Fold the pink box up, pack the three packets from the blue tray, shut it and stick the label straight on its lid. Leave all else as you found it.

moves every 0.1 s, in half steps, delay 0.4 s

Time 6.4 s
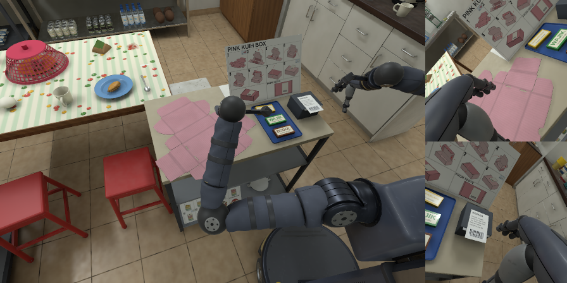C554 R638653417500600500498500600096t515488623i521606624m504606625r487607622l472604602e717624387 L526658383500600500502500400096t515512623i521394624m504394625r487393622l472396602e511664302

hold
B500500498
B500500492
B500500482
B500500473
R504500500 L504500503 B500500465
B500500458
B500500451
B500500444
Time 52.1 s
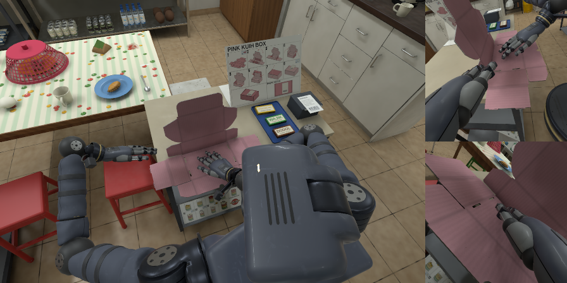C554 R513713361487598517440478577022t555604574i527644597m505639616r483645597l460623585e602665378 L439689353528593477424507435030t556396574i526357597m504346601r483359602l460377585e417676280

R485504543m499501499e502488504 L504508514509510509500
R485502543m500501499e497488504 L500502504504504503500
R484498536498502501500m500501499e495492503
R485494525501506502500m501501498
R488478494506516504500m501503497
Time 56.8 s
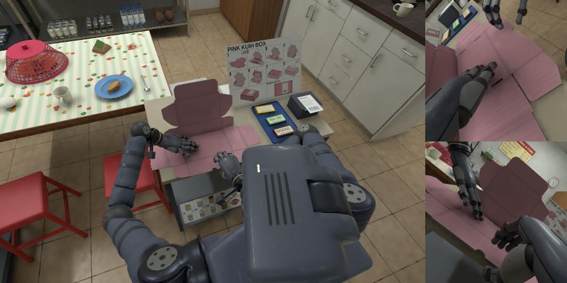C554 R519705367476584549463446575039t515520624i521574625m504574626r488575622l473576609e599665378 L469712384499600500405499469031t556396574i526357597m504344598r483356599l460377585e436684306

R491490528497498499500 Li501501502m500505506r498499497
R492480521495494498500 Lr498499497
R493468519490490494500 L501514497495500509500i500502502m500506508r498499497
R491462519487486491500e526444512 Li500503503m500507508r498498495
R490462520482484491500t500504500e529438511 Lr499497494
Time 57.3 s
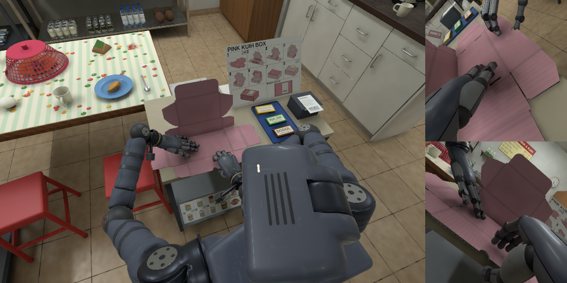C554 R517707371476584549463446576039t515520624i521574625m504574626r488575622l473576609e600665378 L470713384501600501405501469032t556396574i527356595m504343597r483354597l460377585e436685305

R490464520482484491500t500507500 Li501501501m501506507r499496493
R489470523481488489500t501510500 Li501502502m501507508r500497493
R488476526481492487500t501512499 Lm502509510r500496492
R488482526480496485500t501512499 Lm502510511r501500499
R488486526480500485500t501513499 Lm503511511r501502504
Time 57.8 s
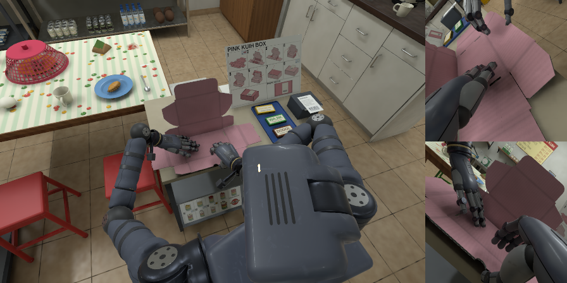C554 R516699375478591535451458576046t514512625i521574625m504574626r488575622l473576609e606654381 L470713384501600502405501469032t556396574i526356596m503343597r481354596l460377585e436686305

R488492526481500487500t501513499 Lm503511511r501505508
R489498527481500487500e493472503 Li501502503
R489502527478504486500t501510499 Lm503514514
R489504527480508485500 Lm504515515
R491506524481512487500 Li502501501m504515515
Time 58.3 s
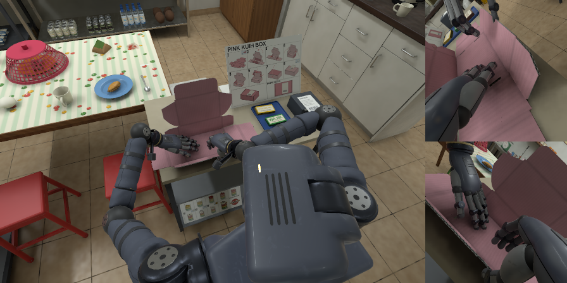C554 R513694380490598515442482580040t515519625i521574625m504574626r488575622l473576609e608642382 L470713384500600502405501468031t556396574i526356596m503344597r482353595l460377585e436686305

R495506522481514489500t500507498 Lm504515515
R496508520484514490500 Li502501501m505515516
R498508514488512493500
R499506512490510494500t499505499 Li501502501
R499506512493508494500 Li501501501m505514514
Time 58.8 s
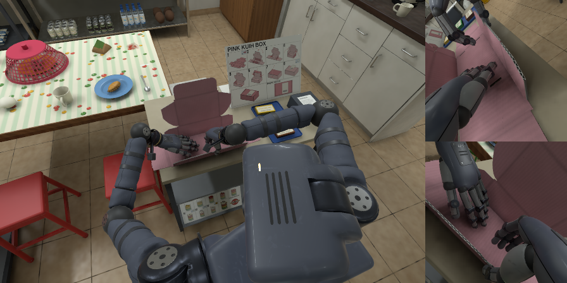C554 R512695385502600496448504585037t516522625i521574625m504574626r488575622l473576609e603638383 L470712385501600502405501468030t556396574i527357597m503345599r482355597l460377585e436685305

Li500501501m506515515
R499504507499502498500t499505500 Li500501501
hold
Rt498505500 Li499501501m506516516
Rt499503500i500496500m500495500r500496500l500496500
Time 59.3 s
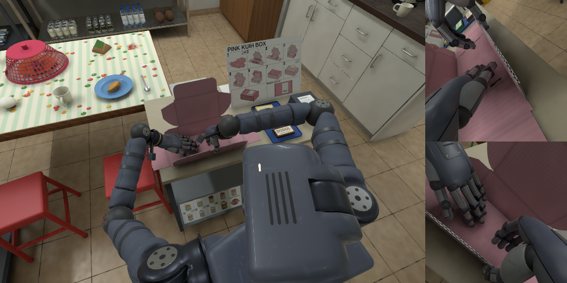C554 R512696387506599488455514588038t516521624i521574625m504574626r488575622l473576609e600638383 L470712385501600502405501468030t556396574i528357597m503345600r482355598l460377585e436685305

R502504504497502499500t499500500i500495500m500494500r500495500l500495500 Lm506517516
R504504505496502497500m500494500r500495500l500495500 Lm507516516
R504504505496502497500i500495500m500494500r500495500l500495500
R504504505495502498500i500495500m500494500r500495500l500495500 Lm507517516
R504504503495502498500t499502500i500495500m500494500r500495500l500495500 Li499500500m507518516
R504504503496500497500i500495500m500494500r500495500l500495500
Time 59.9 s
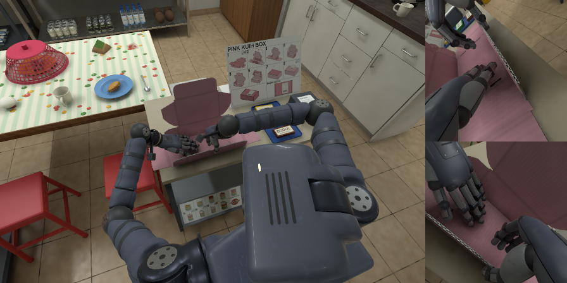C554 R512696387506599486456515589035t516519625i521570625m504569626r488571622l473573609e600638383 L470712385501600502405502468030t556396574i527357598m503345600r482355598l460377585e436685305

R504504503496500495500i500495500m500494499r500495500l500495500
R504502505i500495500m500494499r500495500l500495500 Li500499499m507518516
R504502505496502497500i500495500m500494500r500495500l500495500
R505504502495502498500i500495500r500495500l500495500
R505504502495502498500i500495500m500495500r500495500l500495500 Lm506519517
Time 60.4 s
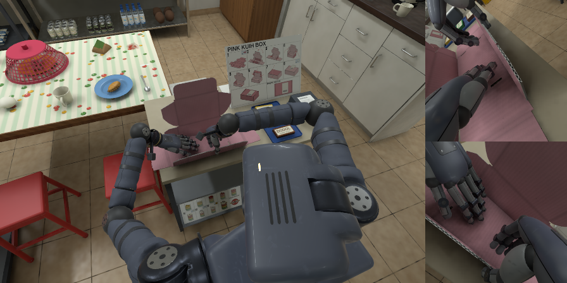C554 R513697387508598483457519588030t516518625i521564625m504561626r488564622l473566609e600638383 L470712385501600502405502468030t556396574i527357598m504345601r482355598l460377585e436685305

Ri500495500r500495500l500495500
Ri500494500r500495500l500495500
R502504504499500498500t499511498i500498499r500493500l500494500 Lm507520517
Rt500522495i500494496m500497498
Rt502534490i499489493m500494496 Lm507520518
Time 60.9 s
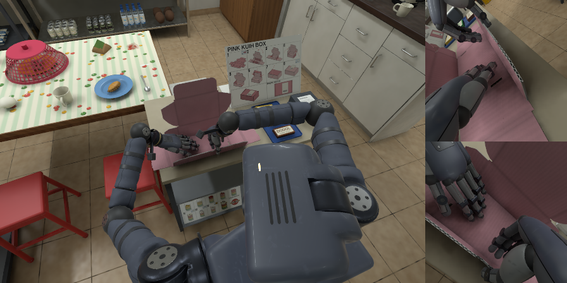C554 R514697386509597479459523588022t516518625i521556626m504553626r488556622l472558609e601638383 L470712385501600502405502468030t556396574i527357597m504346601r482355598l460377585e436685305

Rt503536486i499486492m500492495
Rt503528489i499490495
Rt503528488i499486494m501492497r500499500l500498500
Ri500485494m502491497 Lm506520518
Rt503529487i501483493m502490496 Lm506521518
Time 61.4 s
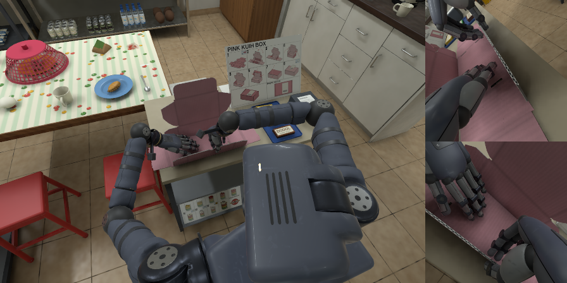C554 R515697386510597478459524588000t516533622i520547622m504547623r488548622l472551609e601638383 L471712385501600502405502468030t556396574i527357597m504346601r482355598l460377585e436685305

hold
R499506503
R500506504
R498506505
R498506505 L495516494
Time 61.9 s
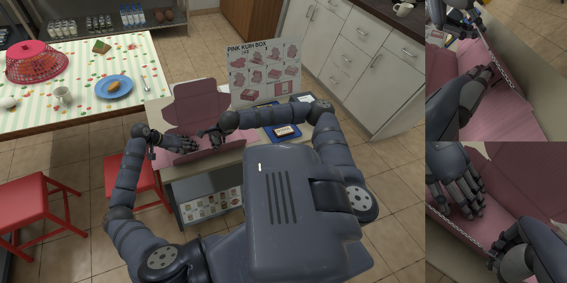C554 R514697387510597479459523588000t516534623i520546624m503546624r488547622l472549609e601638383 L470712385501600502405502468030t556396574i527357597m504346601r482355598l460377585e436685305

L495502494m507521518
L495488494
L494480496
R498506501 L494476496
R489506492499500498500 L481474487496500506500m502509506
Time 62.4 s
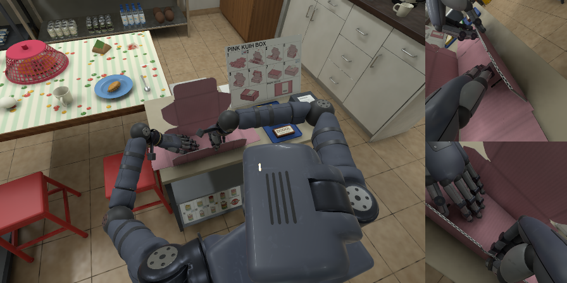C554 R514697387510597479459523588000t516533623i520546624m504545624r488547622l472549609e601638383 L471712385501600502405502468030t556396574i527357597m504347602r482355598l460377585e436685305

R481504483e477496502 L467472476497496504500
R475504474e473492504 L455470470498494501500m495488491
R476506472499498498500e472498502 L447472463500492500500m493482485
R480508476 L433478456501490497500m494483486e457490447
R484510481 L422484451502488495500m497491491
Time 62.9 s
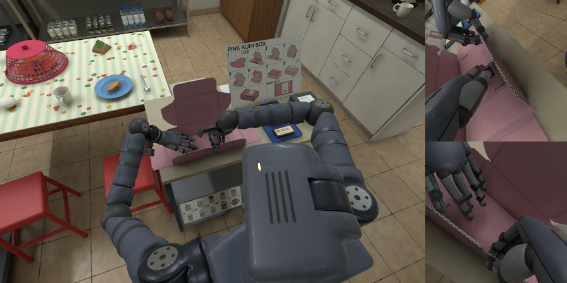C554 R513697387510597478459524588000t516533623i520546624m503545624r488547622l472549609e599638383 L467705382497600500405497468020t556396574i527357597m511366619r482355598l460377585e433682305

R490516487i499483491 L414486450504488494500
R497522493 L413490451501486493500m500498497
R500522496 L411494460503484492500m500497497
Rt503531486i499485492 L413500479505482491500
L433518523506482488500
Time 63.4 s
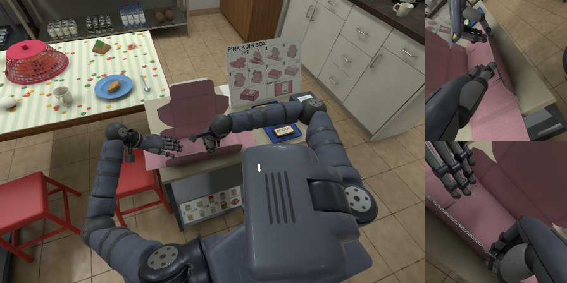C554 R508697382510597479459523588000t516533623i520546624m504545624r488547622l472549609e593638383 L450698371500600501409500459029t556396574i527357597m505347604r482355598l460377585e422680290

L457536564506482488500m500499498
L476544584508482489500m500500499
L485542585508484489500m500501500
L489534571506488493500
R499522494 L492526554505492496500
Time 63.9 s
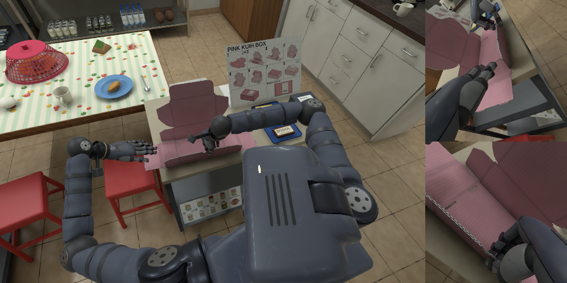C554 R508697381510597479459523588000t517533623i520546624m504544623r488547622l472549609e593638383 L430699368509599506417511446030t556396574i527357597m505346602r482355598l460377585e420679284

L497516530504494498500
hold
L499502503500500500500
hold
hold
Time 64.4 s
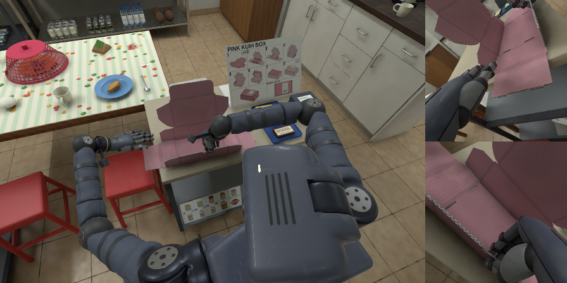C554 R508697382509597479459523588000t517533623i520546624m504544623r488547622l472549609e593638383 L426708386516598513425520437029t556396574i527357597m505347602r482355598l460377585e425680295

hold
hold
hold
L497504504
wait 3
R500522496496504497500 L499504525502506499500
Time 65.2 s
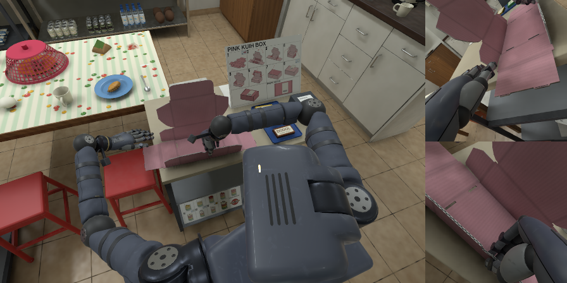C554 R508697382510597479459523588000t517533623i520546624m504544623r488547622l472549609e593638383 L426708386515598513425520437029t556396574i527357597m505347602r482355598l460377585e425680296

R500522496496510497500 L502506550501512497500
R500522496497516499500 L516510552499512498500
R502522495497520499500 L532514540500508500500
R502522495496520497500 L541518527
R502524495498518496500 L544520514
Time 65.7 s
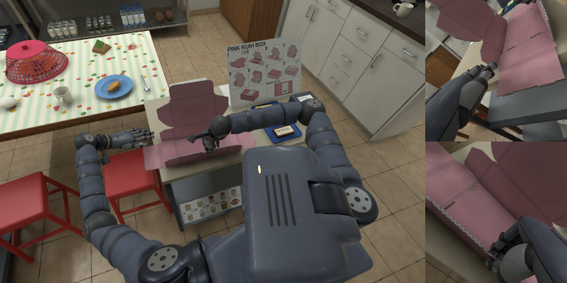C554 R508697382509597479462523590000t517533623i520546623m504544623r488547622l472549609e593638383 L426709391517598513423522440029t556396574i527357597m505347602r482355598l460377585e428677303

R502524495496514497500 L540516490
R501524493496512497500 L531510468500502500500
Ri499487493m502491496r501495497 L523502454
L523494451499504503500
L528486456496508506500i501500500
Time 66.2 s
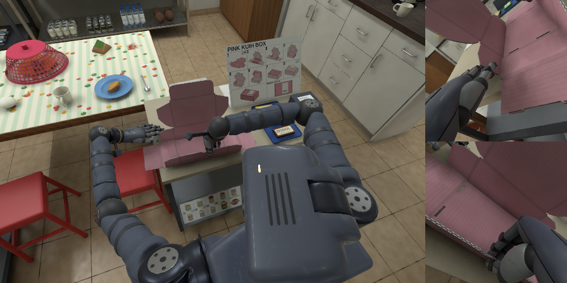C554 R508697382505597478476522594000t515532623i520545623m503546624r488547622l472549609e591638383 L436713397517598513421521443029t556396574i526357597m505347602r482355598l460377585e432678308

L534478464494512507500i502500500
L542474476493516508500e492488497
L541474483494518510500i504499499
L525476482494522507500i501499500
L496480478495522504500m502498499
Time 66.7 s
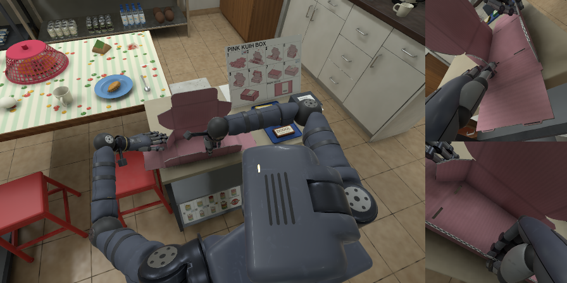C554 R508697382505597478479522595000t514532623i520544623m502547625r488547621l472549609e591639383 L444711385514598511418518446029t556396574i524357597m505347602r482355598l460377585e429685296

L459490469497520504500
L430498460498520501500
L417506451500518500500i499500499
L423510439500514500500
L461514421500510500500i499500500m499500500
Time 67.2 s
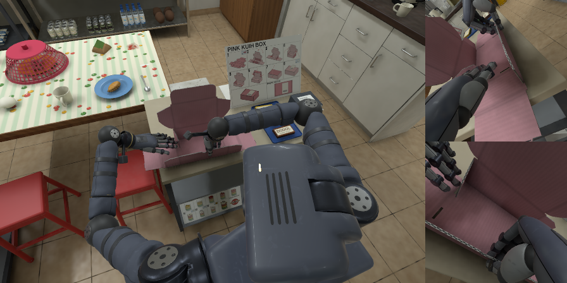C554 R508697382504597478479522595000t515532623i520544623m502547625r488547621l472549609e591638383 L448704379508600504408509461030t556396574i528356597m504347602r482355598l460377585e427682297

L500510407
L520510402
L528510409497500499500
L540512444
L549514481
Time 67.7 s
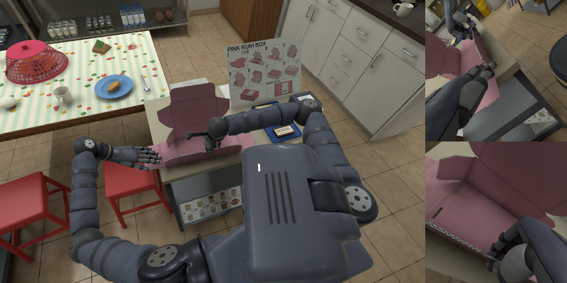C554 R508697382505597478479522595000t515532623i520544623m502547625r488546621l472549609e591638383 L433706358508600504404509474030t556396574i526356596m504346602r482355598l460377585e419680280

L549514510
R502522495 L540512530
L520508546
L500504560
L495500564
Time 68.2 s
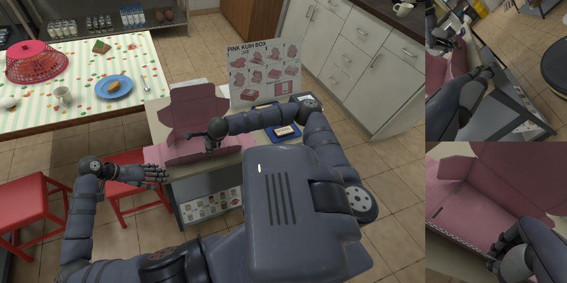C554 R508697382505597478479522595000t515532623i520544623m502547625r488546621l472549609e590638383 L444709346509600503404509473030t556396574i526356597m504346602r482355598l460377585e419683266

L495500564
L499500564502500499500
L503500563501498497500r497499499
L512502554502496495500
L520504543503492492500m499501500
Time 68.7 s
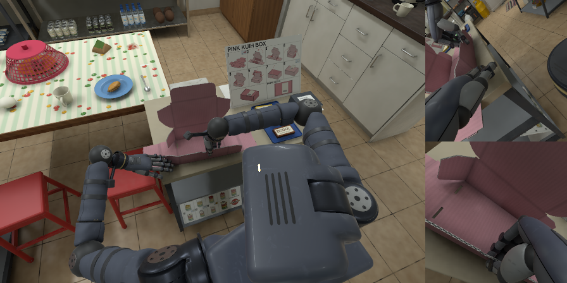C554 R508697382505597478479522595000t515532623i520544623m502547625r488546621l472549609e591638383 L446710359509600502404510474030t556396574i526356597m504346602r484356598l460377585e422684278

L521500530502490495500
L509492518500490500500m499499498r501500500
L476476505497494508500
L442460494494498516500m499498498
L434446491491502524500
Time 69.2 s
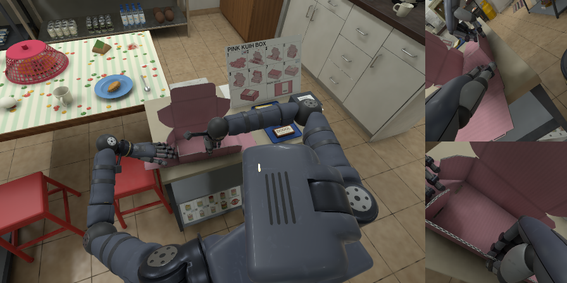C554 R508697382505597478479523595000t515532623i520544623m502547625r488546621l472549609e591638383 L450709373514599505406515469028t556396574i526356597m505349604r482355597l462377585e427685292

L444440493489502532500m500499499
L455440499488502535500e479440525
L465446501489504532500e477432522
L474460501490504525500e480440514
L481472502493502519500e486454507
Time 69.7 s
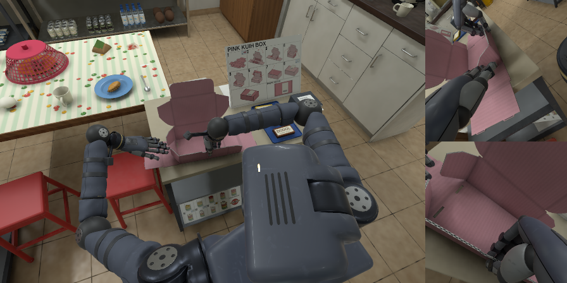C554 R508697382504597478479523595000t515532623i520544623m503547625r488546621l472549609e591638383 L437698372496600499405496468030t556396574i526356597m504347602r483355597l460377585e422675295

L490486502e493476503
L496496502
hold
hold
R501522497 L509520514496506511500
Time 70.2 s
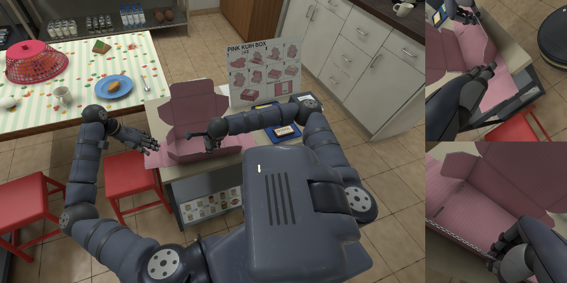C554 R508697382504597478479523595000t515532623i520544623m503547625r488546621l472549609e591639383 L430687372476597493408475471030t556396574i526356597m504346601r483355597l460377585e418662299

L522536523493510523500
R500522500 L537536527492508530500
L546528523492506530500
R500522500 L551518518494502520500
L552508516e516494524
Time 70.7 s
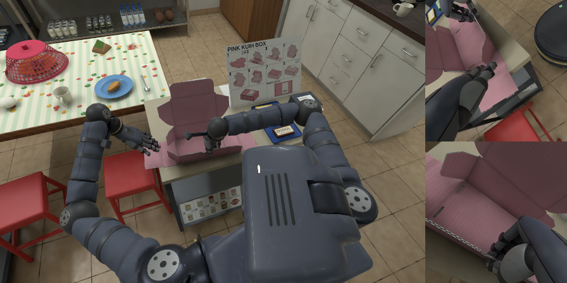C554 R508697382505597478479523595000t515532623i520544623m503546625r488546621l472549609e591639383 L432691374467594491409466475030t556396574i526356597m504346601r483355597l460377585e420662302

R500522500 L552504516e509486520
L552504517i501499499r498499499e512490521
L552508517501502493500i501499498m503500500r496499498
L547516515503502488500i501499498m504500501r496499499
L536532512506502475500i501498497m505501502
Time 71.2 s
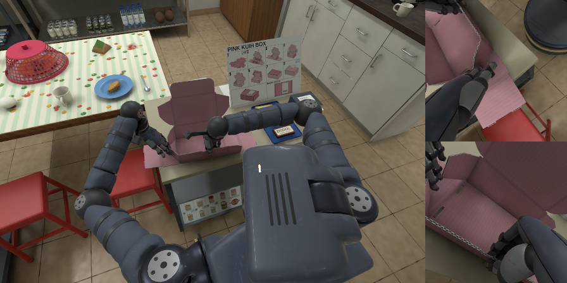C554 R507697382505597477479523595000t515532623i520544623m503546625r488545621l472549609e590639383 L443694378453587488415451479029t556396574i526357598m503347601r485356599l460377585e424662309

L526542512508500465500i500497496m503501501r495501501
L524540513506500466500m501501500r496501500
L528534513503500474500r496501500
L539520513502500486500i500500501r498501501
L544506513t501500499m499499500r502501502
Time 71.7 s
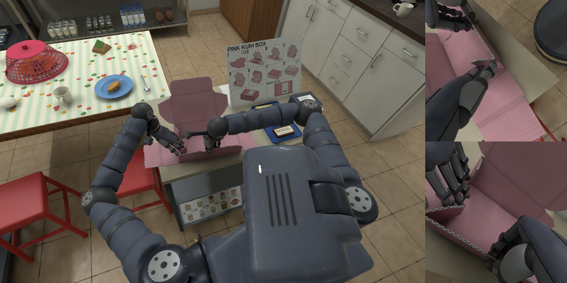C554 R507697382504597477479523595000t515532623i520544623m503546624r488545621l472549609e590639383 L456698381465593492409464477029t556396575i527358598m504346602r483353595l460378586e427664312

L538494511t501500499r503501502
L524480509
L506458504t502500499
L488440497
L467434491501500493500
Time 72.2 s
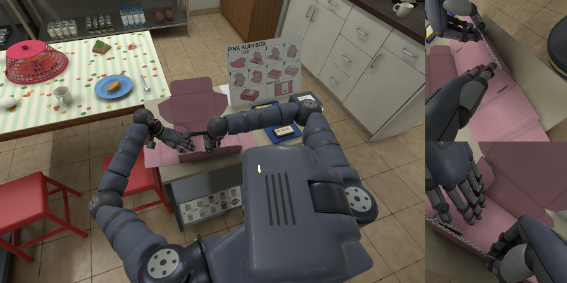C554 R507697382504597477479523595000t515532623i520544623m503546624r488545621l472549609e590639383 L467703385480598495405480477030t554396575i527356597m504346601r481355597l460377585e431670312

L456442487499502483500t499500500
L464474490496504469500t500500501
L480506496497506455500t499500501
L488526499496508449500
L491530500495508447500t501500500
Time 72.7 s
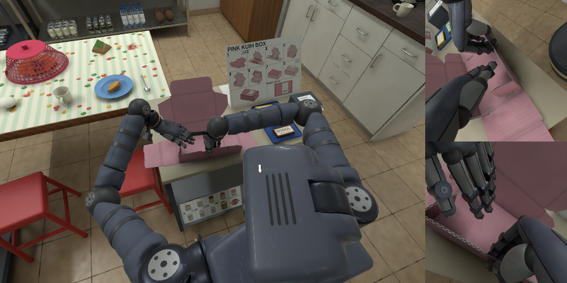C554 R507697382504597477479523595000t515532623i520544623m503546624r488545621l472549609e590639383 L463688383486599495404485477030t556396574i527356597m504346602r482355598l460377585e428664312

L494530501494508450500t501500500
L496530502496508453500
L496526502496506464500
L498518501497504475500t499500500
L498510501499502487500
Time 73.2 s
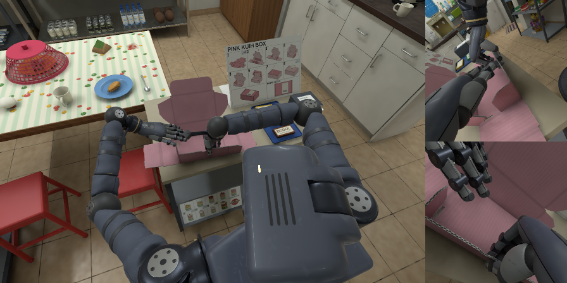C554 R507697382505597477479523595000t515532623i520544623m503546624r488545621l472549609e590639383 L461691381527596492405525483030t557396574i527356597m504346602r482355598l460377585e429670310

hold
hold
hold
R501510497 L501502493500494500500
R501500497497498499500 L502502481500490500500
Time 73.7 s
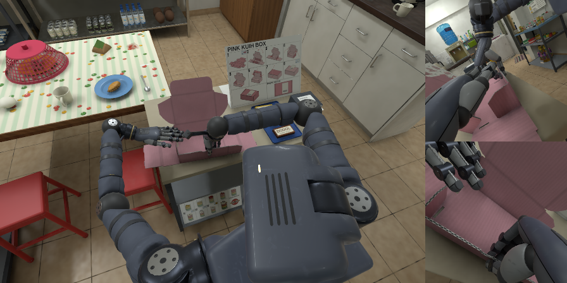C554 R507697382504597477479523595000t515532623i520544623m503546624r488545621l472549609e590639383 L462696381550586489413548486030t556396574i527356597m504346602r482355598l460377585e433675312

R501500493499488498500 L501502473500490500500
R503500488499478498500 L502500472500488500500e478516453
R505502487499476498500 L505500473499488498500e479514455
R504506489500478500500t503531486i499485492r500499500 L507500477499490498500
R502514495 L503500488
R501522497497496499500
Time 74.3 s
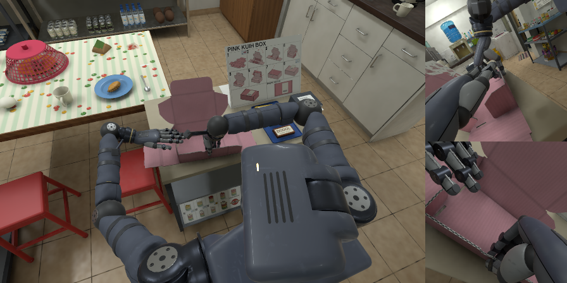C554 R507697382506597477476524594000t516533623i520545623m503546625r488545620l472549609e591639383 L462696378550586491414548481030t556396574i527356597m504346602r482355598l460377585e430679305

R503522496 L500502500
hold
hold
hold
R501516497
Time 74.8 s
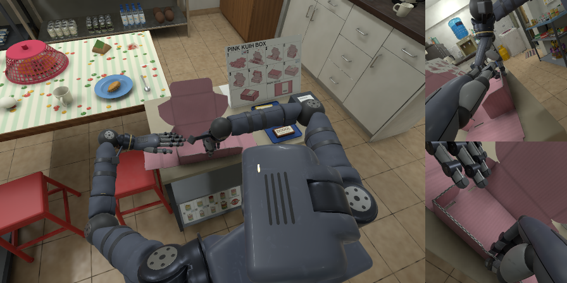C554 R508697380509597479462523589000t517533623i520545623m503544624r488543620l472549609e593639383 L463695373551586495416548475030t556396574i527356597m504346602r482355598l460377585e427681297

R501510497
R501504497
R504500498e501488502
R506500499499494498500e504490500
R509500500500490500500
R512500501500488500500
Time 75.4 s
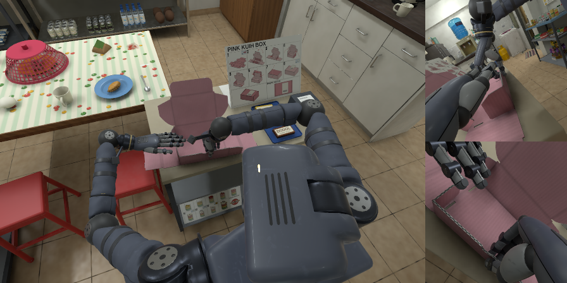C554 R508697380509597478462524589000t517533623i520546623m503544624r488543620l472549609e593639383 L463696373551586495416548475030t556396574i527356597m504346602r482355598l460377585e427681297

R512500503499486498500
R508502503497488499500
R505502502497490499500
R504508500
R502512499500498500500
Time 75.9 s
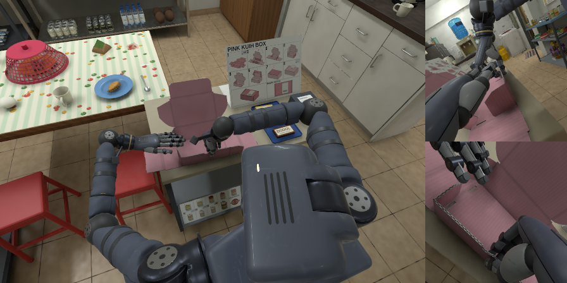C554 R510697380511597479456523587000t517533623i520546624m503544624r488543620l472549609e596638383 L463696373551586495416548475030t556396574i527356597m504346602r482355598l460377585e427681297

R502516499
R502522499
R502522499
hold
hold
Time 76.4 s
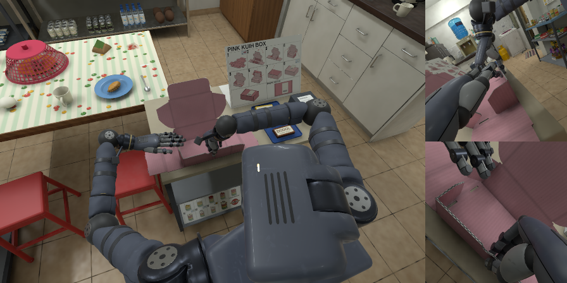C554 R511697381512597480450523583000t517533623i520546624m503544624r488543620l472549609e598638383 L463696373551586495416548475030t556396574i527356597m504346602r482355598l460377585e427681297

R502522499498506496500
R504522500498512496500 L499504507
R504522500499518498500 L500510524496508495500
R504522500497522499500 L503518543494516492500
R504522500497522499500 L505522553493518490500
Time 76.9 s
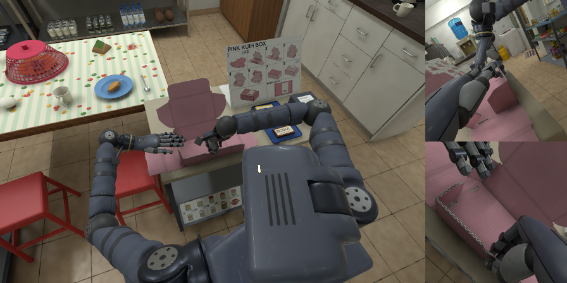C554 R511697381512597480450523584000t517533623i520545623m503543623r488543620l472549609e598638383 L463696373551586495416548475030t556396574i527356597m504346602r482355598l460377585e427681297

R504522500499520498500 L505524553493518490500
R505522497498518496500t503533485i499488493 L504524538495514494500
R505522497496514497500 L503528521496508497500
R505522497497510499500 L501530506
L502528499
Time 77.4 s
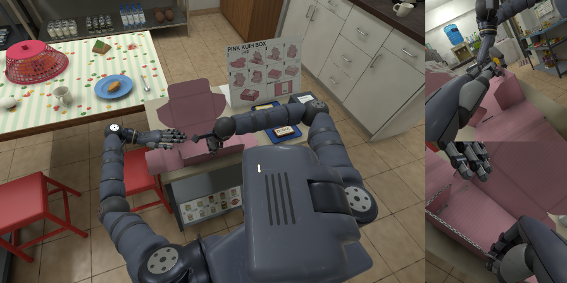C554 R511697381508597478465523591000t516532623i520544623m503545624r488544620l472549609e597639383 L464699381555582485417553482030t556396574i527356597m504346602r482355598l460377585e434678310

L506520488
L509510478
R504522498 L514510469l500502502
L516514468
L515520471l499502503
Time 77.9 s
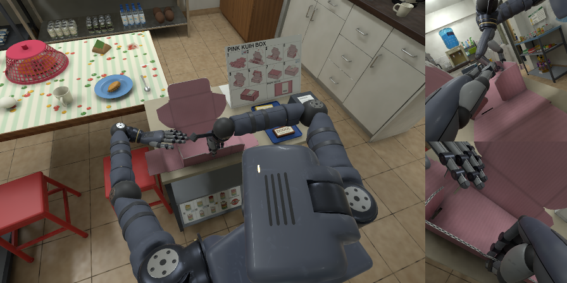C554 R511697381506597478472523593000t516531623i520543622m503546624r488545621l472549609e595639383 L465705384557580481418555486030t556396574i527356597m504346602r482355598l460376584e442672321

L513524472
L509526482503500501500l498503503
L504528498509500500500l498505505
L503532507513502500500l499505506
L503532512516502501500l500503504
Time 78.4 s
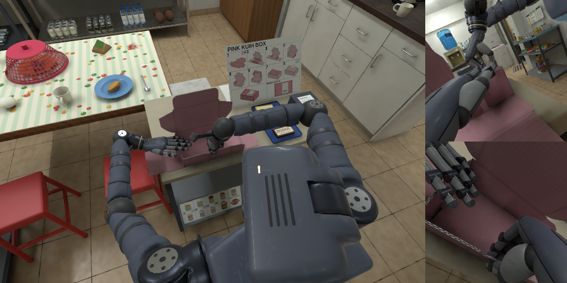C554 R511697381506597478472523593000t516531623i520543622m503546624r488545621l472549609e595639383 L469707375556581483417555488030t556396574i527356597m504346602r482355598l462374582e437683309

L502532510512502503500i500499499l500505506e503502501
L504532509508502503500i500500499e503500501
L506532508506502504500
L510534506504502505500i500504505
L509534505l501504505
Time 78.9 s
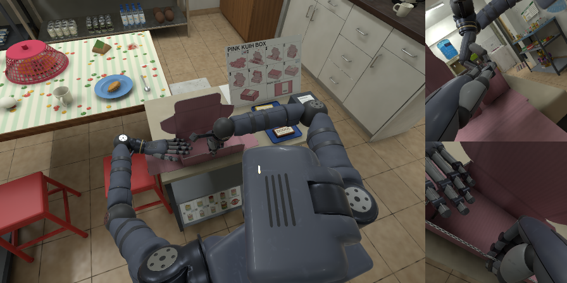C554 R511697381506597478472523593000t515532623i520543622m503546624r488545621l472549609e595639383 L470710377558582496418558497031t556396574i527354595m504346602r482355598l459375582e437685307

Li503506508l501504505
Li504507508
Li504508509
R498504505500500500500 Li504508509
Li504509509
